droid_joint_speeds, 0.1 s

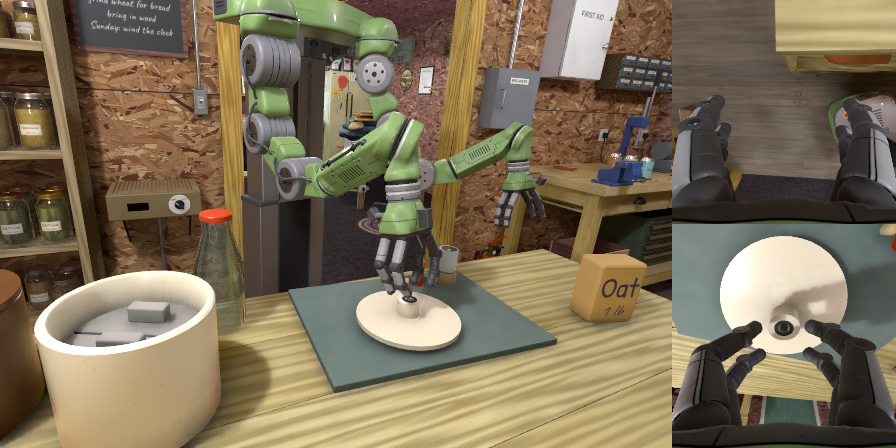R joints 5 -2 49 72 131 134 40, 566 -238 92, 23 -2 -97, 8 100 0, 47, tips 18 -31 147, 18 31 147, -18 31 146, -18 -31 146. L joints 34 23 0 100 127 147 158, 502 444 69, 21 1 -98, -37 -93 -9, 126, tips 18 74 147, 18 -74 147, -18 -74 147, -18 74 147. Torso joints 807. Base. Camera 900 -769 396, -67 67 -31, 70 71 4

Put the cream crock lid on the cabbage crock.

[0.02, -0.02, -0.15, 0.06, 0.14, -0.19, 0.11, 0.63, 0.000, 0.000, 0.000, 0.000, 0.000, 0.000, 0.000, 0.000, 0.000, 0.000, 0.000, 0.000, 0.00, 0.00, 0.00, 0.00, 0.00, 0.01, 0.00, 0.00, 0.000, 0.000, 0.000, 0.000, 0.000, 0.000, 0.000, 0.000, 0.000, 0.000, 0.000, 0.000, 0.000, 0.000, 0.000, 0.00]
